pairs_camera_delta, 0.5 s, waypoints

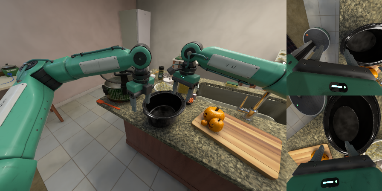R 195 -1 499, 0 83 55, -56 -46 69, 72. L -9 41 437, -1 83 56, 71 -39 58, 72. Base. Camera 491, 0 -83 -56

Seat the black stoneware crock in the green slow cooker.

R: position x=+19 y=-48 z=+68 rotation rx=+0.5 ry=+34.1 rz=+23.1 | L: position x=+37 y=-10 z=+29 rotation rx=+0.2 ry=+0.1 rz=-0.1 | base forward=+0 left=+0 turn_left=+0.0
